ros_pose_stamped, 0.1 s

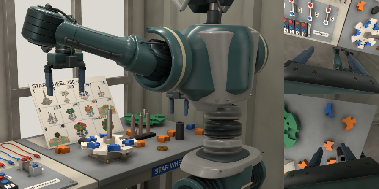R 478 -394 113, 3 -9 -100, -94 -34 0, 59. L 378 300 311, 0 0 -100, 1 -100 0, 110. Base. Camera -675 995 527, 70 -69 -18, -70 -71 1
right_pose: {position: {x: 0.4782, y: -0.3938, z: 0.1130}, orientation: {x: 0.818, y: -0.573, z: 0.038, w: 0.025}}
right_gripper: {position: 0.0588}
left_pose: {position: {x: 0.3783, y: 0.3003, z: 0.3109}, orientation: {x: -1.000, y: -0.005, z: 0.002, w: 0.002}}
left_gripper: {position: 0.1100}
base: {forward: 0.0000, left: 0.0000, turn_left: 0.000}

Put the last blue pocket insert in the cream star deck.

right_pose: {position: {x: 0.4842, y: -0.4274, z: 0.1059}, orientation: {x: 0.684, y: -0.728, z: 0.034, w: 0.035}}
left_pose: {position: {x: 0.3784, y: 0.3002, z: 0.3109}, orientation: {x: -1.000, y: -0.005, z: 0.002, w: 0.002}}
base: {forward: -0.0001, left: 0.0001, turn_left: 0.000}
